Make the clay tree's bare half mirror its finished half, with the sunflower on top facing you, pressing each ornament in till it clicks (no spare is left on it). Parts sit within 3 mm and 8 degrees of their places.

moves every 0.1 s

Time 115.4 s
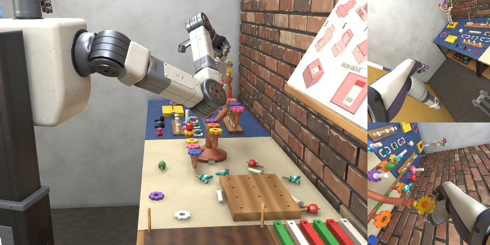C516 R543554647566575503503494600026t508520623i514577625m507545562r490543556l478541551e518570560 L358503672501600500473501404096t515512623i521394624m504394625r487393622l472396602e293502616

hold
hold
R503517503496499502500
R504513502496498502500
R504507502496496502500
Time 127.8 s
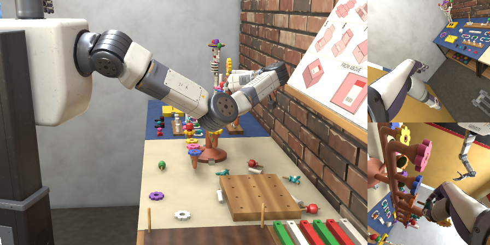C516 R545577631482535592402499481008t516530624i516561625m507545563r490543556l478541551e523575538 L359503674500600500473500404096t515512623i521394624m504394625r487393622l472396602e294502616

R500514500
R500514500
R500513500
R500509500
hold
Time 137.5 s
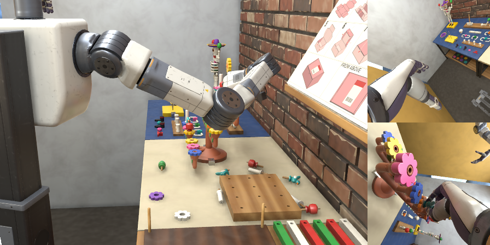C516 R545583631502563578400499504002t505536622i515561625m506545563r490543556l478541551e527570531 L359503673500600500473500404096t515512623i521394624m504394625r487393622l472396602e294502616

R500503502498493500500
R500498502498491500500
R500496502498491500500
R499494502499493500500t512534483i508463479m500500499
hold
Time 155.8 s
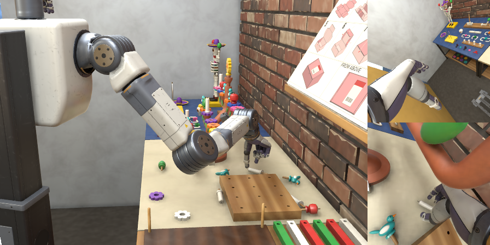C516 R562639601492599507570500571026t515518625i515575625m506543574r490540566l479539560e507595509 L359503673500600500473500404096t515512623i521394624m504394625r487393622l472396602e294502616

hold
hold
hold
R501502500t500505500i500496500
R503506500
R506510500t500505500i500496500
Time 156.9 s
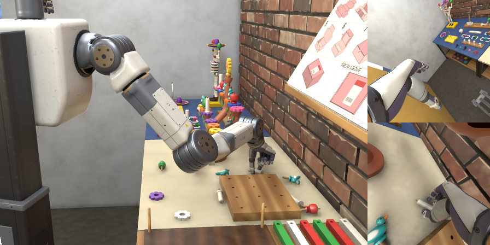C516 R567646601492599507570501571011t515529624i516566625m506543573r490540566l479539560e507595512 L359503674500600500473500404096t515512623i521394624m504394625r487393622l472396602e294502616

R501503500t501511498i501490498m500500499r500500499l500500498
Rt501516495i502485495m500500497r500500497l500500497
Rt500496501i500502501m500500501r500500501l500500501
Rt499491502i499507502
Rt499489502i498508502r500500502l500500502
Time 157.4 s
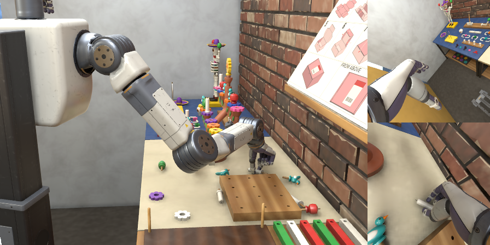C516 R567646601492599507570500571012t515528624i516566625m506543574r490540566l479539560e507595512 L359503674500600500473500404096t515512623i521394624m504394625r487393622l472396602e294502616

Rt500495501i499503501
Rt500499500
Ri500499500
hold
Rt500504500i500495500
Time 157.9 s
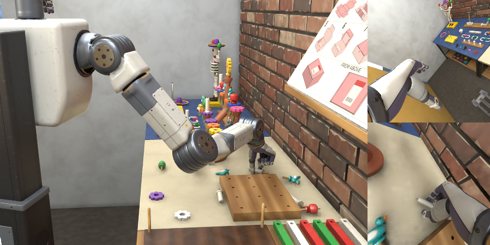C516 R567646601492599507570500571015t515526625i515568626m506543574r490540566l479539560e507595512 L359503674500600500473500404096t515512623i521394624m504394625r487393622l472396602e294502616

Rt500506500i500493500
R501501500t500506500i501493500
Rt500506500i501492500
Rt500505500i501493500
Rt500503500
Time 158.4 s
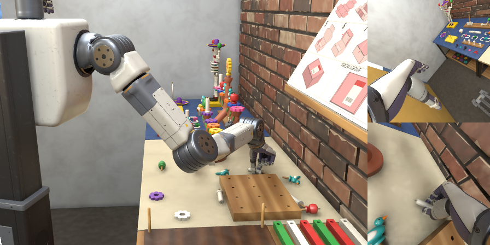C516 R567646601492599508570500571004t515532625i516560627m506543574r490540566l479539560e507595512 L359503673500600500473500404096t515512623i521394624m504394625r487393622l472396602e294502616

R500501500500501500500t500506498i501492497m500500499
Rt501513495i502486494m500500497r500500497l501500497
Rt502519493i503482492
R499499500m500500497r500500497
R498497500i503482493m500500497r500500497l501500497
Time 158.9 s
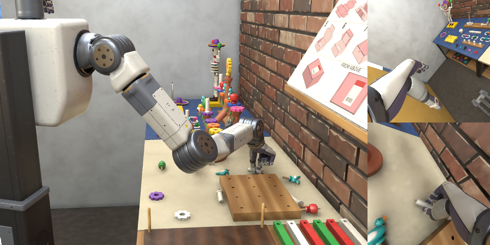C516 R567646601492599508571500571003t515533624i516558626m507543571r490540563l479539557e507595512 L359503674500600500473500404096t515512623i521394624m504394625r487393622l472396602e294502616

R494491497501500500500m500500497r500500497
R490483494503501501500m500500497
R485473486507504502500m500500497r500500497l500500498
R481465478511506503500
R480459469516508504500m500500497r500501497l500501498
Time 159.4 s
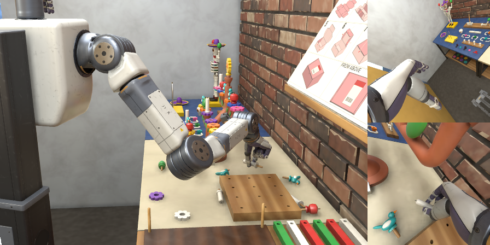C516 R560635595491598519575494566003t515533624i516558626m507544567r491540559l479539553e503596503 L359503674500600500473500404096t515512623i521394624m504394625r487393622l472396602e294502616

R482454464519507506500e469505457
R487450463521506508500m500500497l500501499e470502460
R492446466522504509500
R497444472523502511500m500501498r499501499l500501499
R500444477523499513500
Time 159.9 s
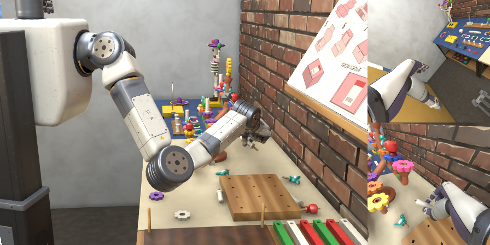C516 R555609580481583553581483556003t515533624i516558626m507544563r490541557l479541552e490597485 L359503673500600500473500404096t515512623i521394624m504394625r487393622l472396602e294502616

R503445484523497516500
R504448491523495518500r500502499l500501499
R505453499523494519500
R505458504522493520500
R505464509521492521500
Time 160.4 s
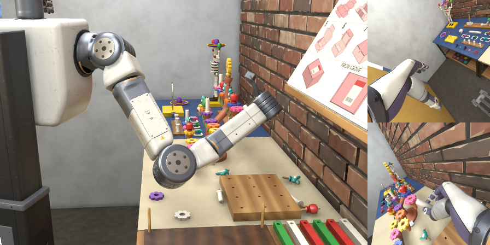C516 R556584579455548575581486557003t515533624i516558626m507545563r490543556l478542551e493596486 L359503673500600500473500404096t515512623i521394624m504394625r487393622l472396602e294502616

R504468513520492521500
R502474516519492522500
R501478519518492522500
R498483521517492522500
R494487525516493521500
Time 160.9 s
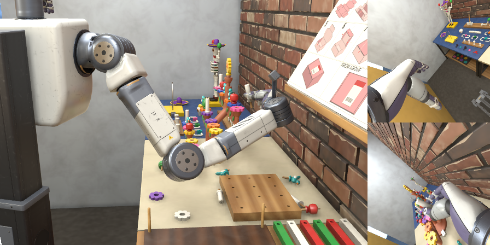C516 R555571587435503576576496565003t515533624i516558626m507545563r490543556l478542551e498598500 L359503673500600500473500404096t515512623i521394624m504394625r487393622l472396602e294502616

R489493527513495518500
R484499528509496513500
R483503523505498508500
R486504516502499504500
R491503509
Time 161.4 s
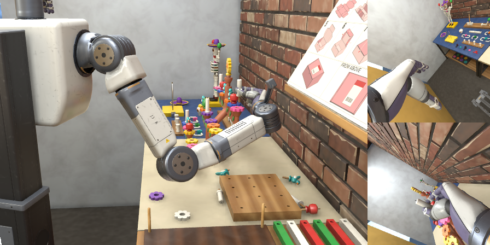C516 R549570598432483572573500569003t515533624i516558626m507545563r490543556l478542551e494603509 L359503674500600500473500404096t515512623i521394624m504394625r487393622l472396602e294502616

R495503504
hold
hold
R500500500
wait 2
R500501500
R500503501499500501500
R500506501498500501500
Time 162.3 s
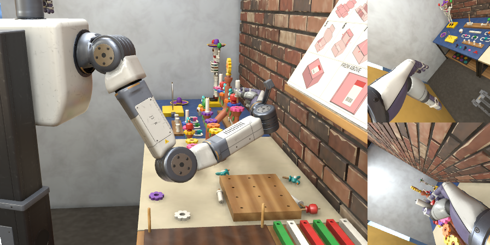C516 R548571599432483572573501569003t515533624i516558626m507545563r490543556l478542551e494604510 L359503673500600500473500404096t515512623i521394624m504394625r487393622l472396602e294502616

R500509501497500502500
R500511500497500501500
R500512500498500501500
R500514500
R500515501
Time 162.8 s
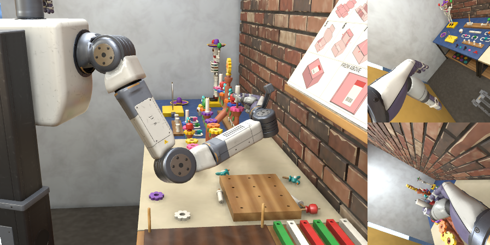C516 R548576599433484572573505569003t515533624i516558626m507545563r490543556l478542551e493604509 L359503673500600500473500404096t515512623i521394624m504394625r487393622l472396602e294502616

R500513501
R500509500
hold
hold
hold
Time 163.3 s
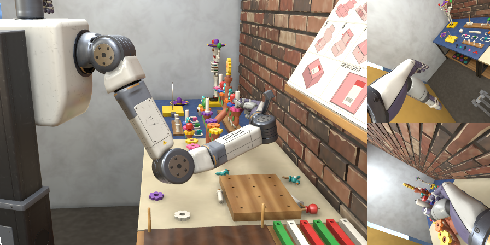C516 R548580599433484572573505569003t515533624i516558626m507545563r490543556l478542551e492605510 L359503673500600500473500404096t515512623i521394624m504394625r487393622l472396602e294502616

R500500500t503523491i504479491
R500501500t505534484i507468483r500500501l500500501
R500504500t506539480i508463479
R500508500i508463478r499500500
R500512500
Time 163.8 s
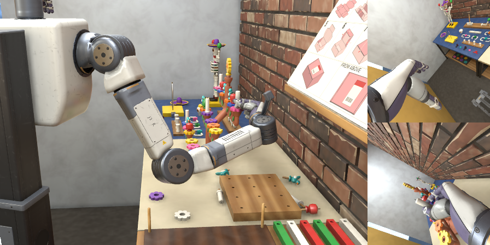C516 R548581599433484572573504569002t517534624i516558626m507545563r490543557l478542552e491605510 L359503673500600500473500404096t515512623i521394624m504394625r487393622l472396602e294502616

R500515500t504538480l501500499
R501516500
R501517501i507461477
hold
hold
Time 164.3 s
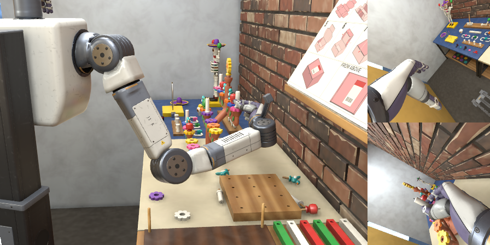C516 R548582599433483572573503568002t521535624i517558626m507545563r489543556l478542551e491605511 L358503673501600500473500404096t515512623i521394624m504394625r487393622l472396602e293502616

hold
R501511500
R501508500
R501503501
R501498501
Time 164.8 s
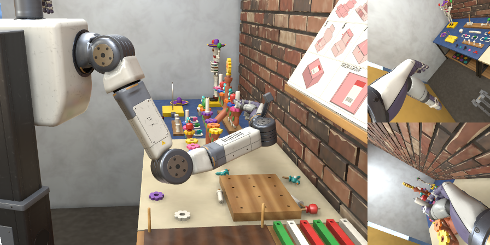C516 R548582599433484572573504569002t520535624i517558626m507545563r489543556l478542551e491605511 L359504673500600500473500404096t515512623i521394624m504394625r487393622l472396602e294502616

R501495500
R501494500
hold
hold
Rt505538480
R501496501
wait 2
Rt503520492i504479491
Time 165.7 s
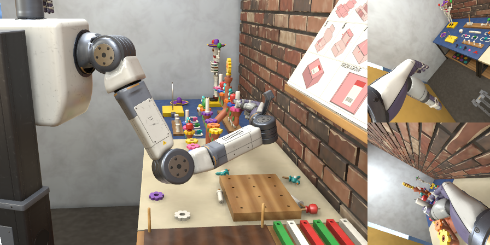C516 R548581599433485572572505569002t517535624i516558626m507545563r489543556l478542551e491605510 L360503673500600500473500404096t515512623i521394624m504394625r487393622l472396602e294502616

Rt501500500i500499500
R501497500t500498500i499502500
R501496499t499497500i498504500
R503495496t500492499i498510499m500500502r500499502l500499501
R506490493t500485499i499516499m500500504r500499504l501497503
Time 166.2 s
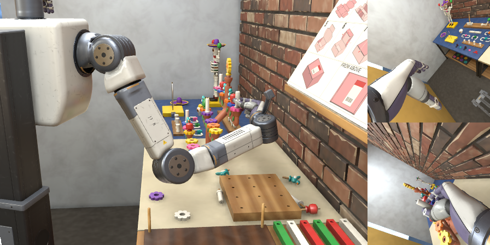C516 R548580599433484572573505569007t516531624i516561626m507545563r489543556l478542551e492605510 L359503674500600500473500404096t515512623i521394624m504394625r487393622l472396602e294502616

R506480493t499488500i499512499m500499504l500499504
R503469496499501499500t499494501m500499507r501499507l500499503
R492458504496505497500i500501500m499499507l500501504
R479453512492509495500l501499504
R464455519486514491500m500500503r500500502l501499504
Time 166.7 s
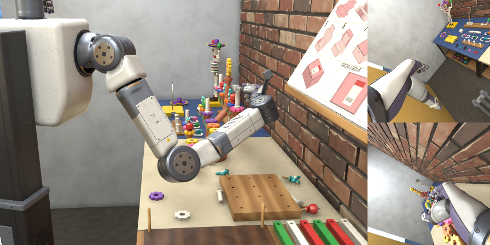C516 R547564599437491577577506564025t515519625i515575625m506543573r490541565l478540557e496601504 L360503674500600500473500404096t515512623i521394624m504394625r487393622l472396602e294502616

R454462522483518487500e516476459
R446477523486518481500
R442490523491515476500m500500501
R444505521499510472500
R447515519505504468500e469518499
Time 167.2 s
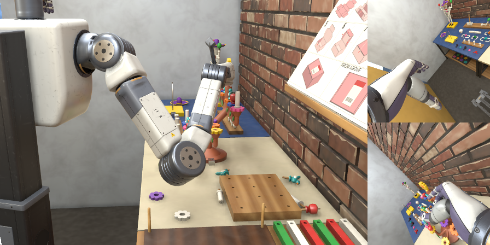C516 R523556611461523589590488542025t515519625i515574625m506543574r490541566l479539559e496598494 L359503673500600500473500404096t515512623i521394624m504394625r487393622l472396602e294502616

R449526517509499465500e470512488
R450532515510494463500e481502480
R454536514510489464500e504488478
R459538513509485466500e531471481
R464540512508480469500e558454490
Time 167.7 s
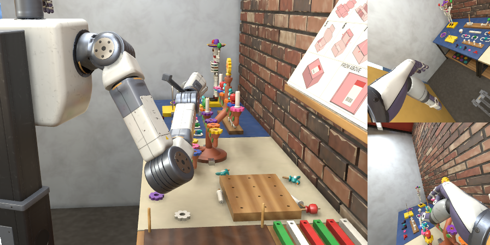C516 R499571619467530589561434545025t515519625i515574625m506543574r490541566l479539559e492597487 L359503673500600500473500404096t515512623i521394624m504394625r487393622l472396602e294502616

R468539511506477471500e571446506
R471539510505473472500e573442523
R475538509504473472500
R477538507503472472500
R479537506502472472500
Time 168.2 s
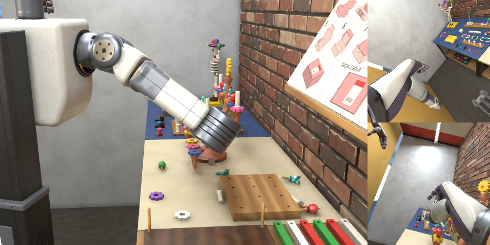C516 R484591623449543575502414551025t515519625i515574625m506543574r490541566l479539559e522574498 L359503673500600500473500404096t515512623i521394624m504394625r487393622l472396602e294502616

R482537506500472472500
R484536505497472472500
R486535504493473471500
R488533503490475471500
R490532502488477471500
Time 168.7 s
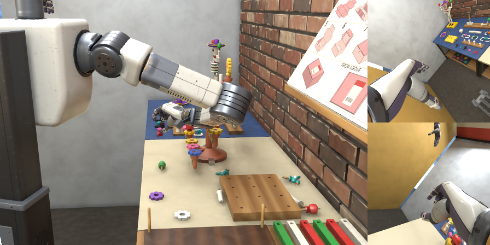C516 R475610623448572546442431543025t515519625i515574625m506543574r490541566l479539559e531563519 L359503674500600500473500404096t515512623i521394624m504394625r487393622l472396602e294502616

R491531501486478472500
R493530499485478471500
R496530498485478470500
R500530496486478470500
R502529494487478470500
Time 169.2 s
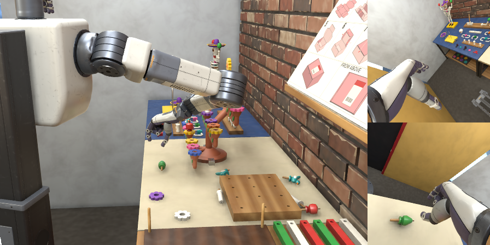C516 R473626621479597510406477525025t515519625i515574625m506543574r490541566l479539559e531558541 L359503674500600500473500404096t515512623i521394624m504394625r487393622l472396602e294502616

R505526492488480472500
R506522492489483475500
R505516494492488482500
R503510496495492489500
R502505497497495494500
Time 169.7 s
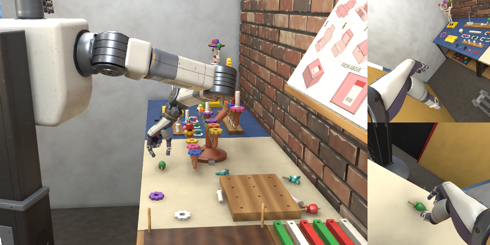C516 R477635618515599493401515501025t515519625i515574625m506543574r490541566l479539559e527556556 L359503674500600500473500404096t515512623i521394624m504394625r487393622l472396602e294502616

hold
hold
hold
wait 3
R500503500
R500507500
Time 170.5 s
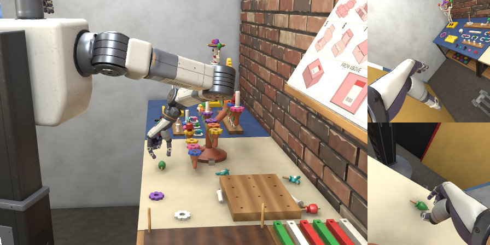C516 R478637617517598492402517499025t515519625i515574625m506543574r490541566l479539559e526556557 L359503673500600500473500404096t515512623i521394624m504394625r487393622l472396602e294502616

R500512500
R500516499500501500500
R500517499
R501515499
R501511500
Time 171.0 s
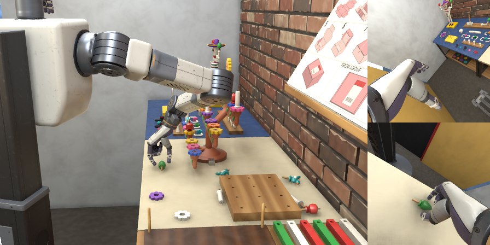C516 R478644617517598492401517499025t515519625i515574625m506543574r490541566l479539559e525559557 L359503674500600500473500404096t515512623i521394624m504394625r487393622l472396602e294502616

R501507500
R500503500
hold
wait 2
R500501500t500506499i500496500
hold
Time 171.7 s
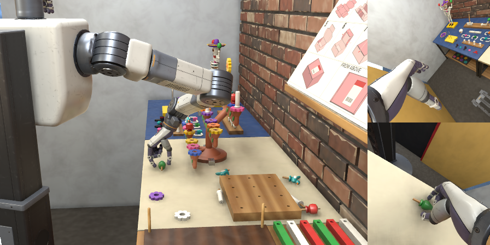C516 R478645617517598492401517499024t515520625i515574625m506543574r490541566l479539559e524560557 L359503673500600500473500404096t515512623i521394624m504394625r487393622l472396602e294502616

Rt500506500i500496500
Ri500496500
Rt500503500i500496500
Rt500504500i500496500
Rt500505500i500496500
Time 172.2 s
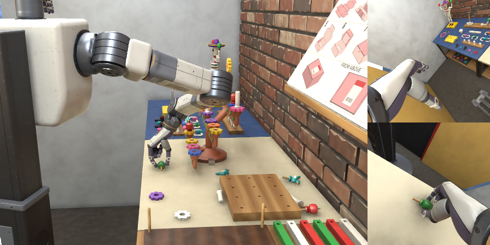C516 R478645617517598492401517499015t515526624i515569625m506543574r490541566l479539559e524560557 L359503673500600500473500404096t515512623i521394624m504394625r487393622l472396602e294502616

Rt500503499
R500497500t500507498i501493498m500500497r500500498l500500498
R500494500t500509497i501490497r500500497
R498488501502500502500t500511497i501489497m500500497l501500497
R496483501505501504500m500500497r500500497l501501497
